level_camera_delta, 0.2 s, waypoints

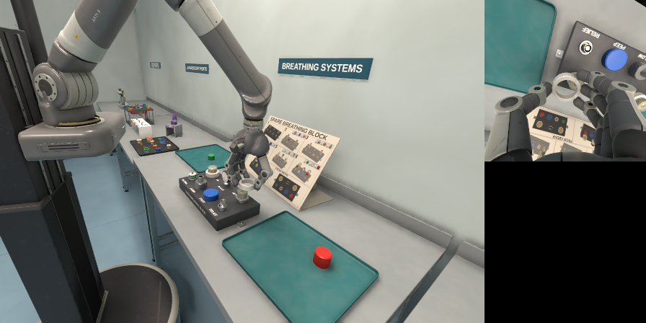R 34 344 657, -2 100 2, -79 -3 61, 51, tips 0 -36 175, 30 28 177, 0 38 178, -30 28 177. Base. Camera 487, 2 39 92, 100 -4 0

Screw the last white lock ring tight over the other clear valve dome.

R485505525500478500485t500508498i500500500m500489498r500500499
